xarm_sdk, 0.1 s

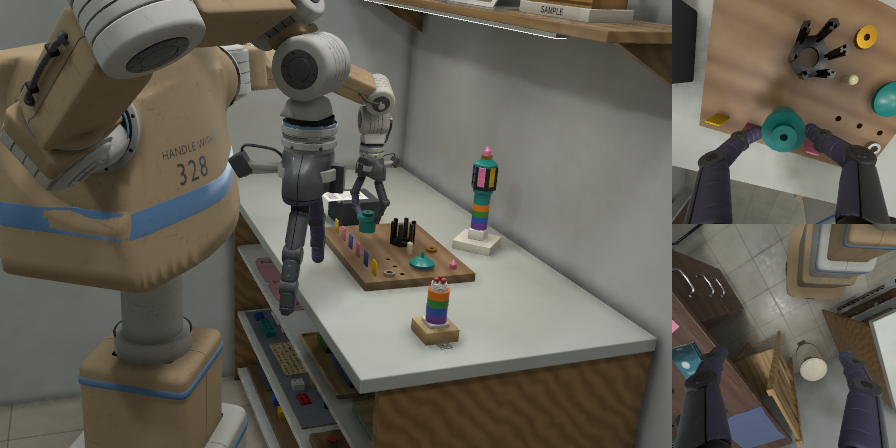R 313 -264 354, 0 0 -100, 0 100 0, 126, tips 0 -74 146, 0 74 147. L 247 710 101, 0 0 -100, 77 -63 0, 45, tips 0 31 145, 0 -31 146. Base. Camera 489 -1042 701, -17 93 -34, 98 20 5
right.set_servo_cartesian([312.5, -263.5, 354.2, -179.9, -0.2, 180.0])
right.set_gripper_position(850)
right.move_thumb(0.0, -74.4, 146.1)
right.move_index(0.0, 73.6, 146.7)
left.set_servo_cartesian([247.3, 710.5, 100.8, 180.0, -0.3, 50.6])
left.set_gripper_position(303)
left.move_thumb(0.0, 30.8, 145.3)
left.move_index(0.0, -30.7, 145.9)
base.move(0.0, 0.0, 0.0)

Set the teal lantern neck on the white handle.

right.set_servo_cartesian([312.4, -263.5, 354.3, -179.9, -0.1, 180.0])
left.set_servo_cartesian([264.9, 678.4, 122.6, 179.6, 0.1, 56.7])
left.set_gripper_position(204)
left.move_thumb(0.0, 3.2, 135.5)
left.move_index(0.0, 7.9, 130.0)
base.move(0.1, -0.1, 0.0)
